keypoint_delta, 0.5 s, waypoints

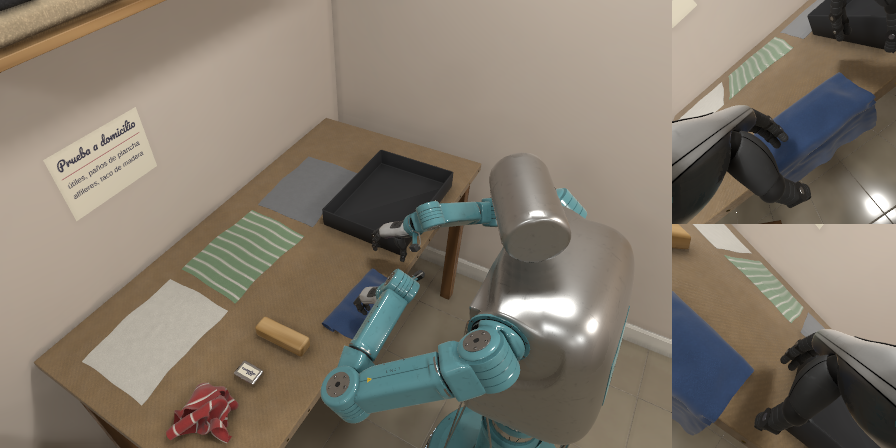R 102 1115 1075, -5 100 4, -84 -7 55, 76, tips 15 1 124, 21 92 126, 4 92 126. L 57 1130 853, 16 99 3, 82 -11 -56, 66, tips 15 -6 124, 21 -87 125, 4 -87 125. Base. Camera 2006, -4 68 74, 100 6 0

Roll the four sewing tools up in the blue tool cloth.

R493505492484501492491499486t500500500i500500500m500500500 L460493509493510540481485543t500503500i500498500m500497500 B501500500
